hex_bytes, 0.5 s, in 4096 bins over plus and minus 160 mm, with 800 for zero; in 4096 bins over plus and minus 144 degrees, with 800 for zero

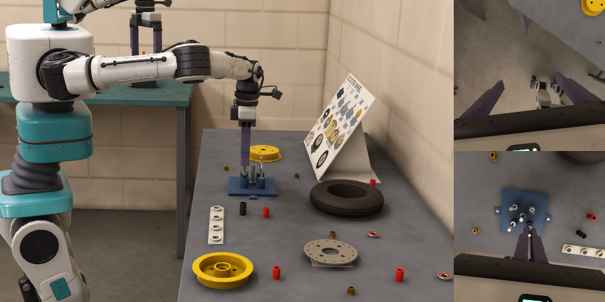R 64 544 1639, 0 100 0, 1 0 -100, 6. L -271 333 2077, 0 100 0, 64 0 -77, 128. Base. Camera 1486, 1 30 95, 100 -2 0

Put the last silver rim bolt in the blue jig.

7FD81285B800800800FF3800800800800800800000800800800
